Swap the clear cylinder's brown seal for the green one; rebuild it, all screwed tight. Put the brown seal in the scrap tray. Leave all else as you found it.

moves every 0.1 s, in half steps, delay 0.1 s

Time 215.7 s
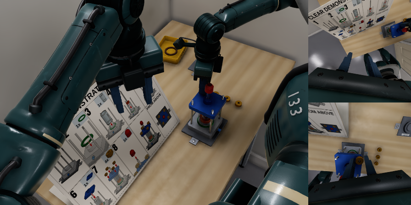C549 R528663403500600500507500600028e594602437 L485602338499600500594500533044e458569271

R500498500500386500500
R500500500500384500500
R500500500502384499500e496486501
R500500500502386499500
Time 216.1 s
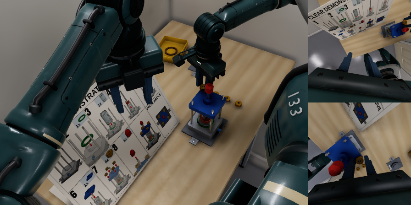C549 R528663403500600500435500576028e594601437 L485602338499600500594500533044e458569270

R500500500500386500500
R500500500500384500500
R500500500500384500500
R500500500500386500500e498488501
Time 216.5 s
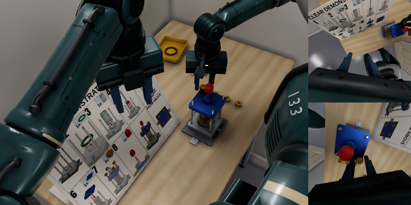C549 R528663403500600500401500487028e594599437 L485602338499600500594500533044e458569270

R500500500500386500500
R500500500502386499500
R500500500502384499500
R500500500500384500500
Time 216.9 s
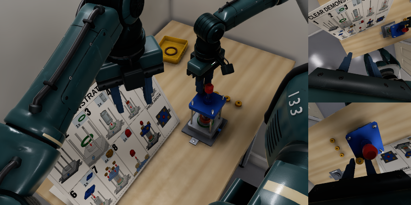C549 R528663403500600500437500422028e594597438 L485602338499600500594500533044e458568270

R500500500500386500500e502492501
R500500500500394500500
R500500500500434500500
R500500500500478500500
